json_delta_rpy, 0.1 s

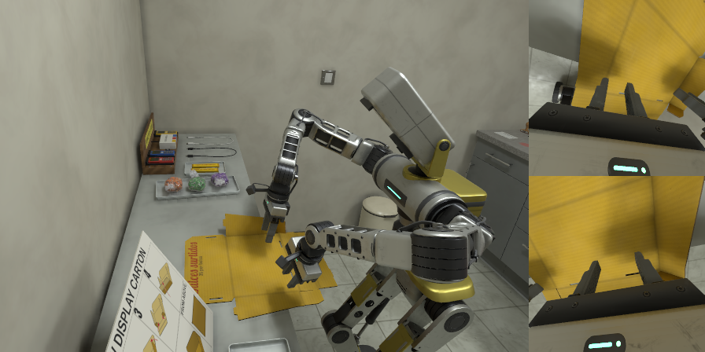R 449 -118 68, 20 4 -98, -1 -100 -4, 62. L 425 81 56, 20 -36 -91, 16 -91 39, 30. Base. Camera 667 815 733, -19 -88 -44, -98 18 5

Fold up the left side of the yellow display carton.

{"right": {"position": {"x": 4.6, "y": 8.0, "z": -12.7}, "rotation": {"roll": -0.3, "pitch": 0.0, "yaw": -0.1}, "grip": 0.69}, "left": {"position": {"x": -11.1, "y": 21.2, "z": -2.6}, "rotation": {"roll": -4.4, "pitch": 0.6, "yaw": 2.2}, "grip": 0.20}}
